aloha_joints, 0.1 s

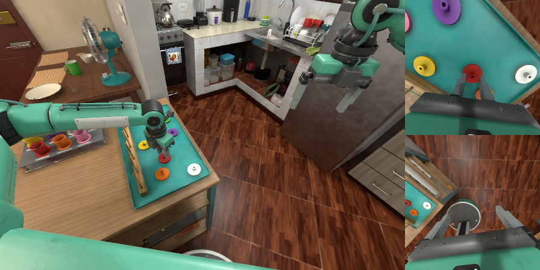R joints 114 51 -92 108 -70 101 -121, 521 -248 325, 0 0 -100, 0 -100 0, 110. L joints 86 50 -99 114 82 -80 38, 515 225 45, 0 1 -100, -46 -89 -1, 32. Torso joints 567. Base. Camera 134 10 578, 68 9 -72, 13 -99 0
[1.493, 0.873, -1.728, 1.993, 1.429, -1.404, 0.659, 0.29, 1.994, 0.889, -1.603, 1.887, -1.223, 1.766, -2.113, 1.00, 0.567, 0.000, 0.000, 0.000]

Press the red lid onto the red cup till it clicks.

[1.459, 0.869, -1.741, 1.981, 1.393, -1.377, 0.660, 0.29, 1.994, 0.889, -1.603, 1.887, -1.223, 1.766, -2.113, 1.00, 0.567, 0.000, 0.000, 0.000]
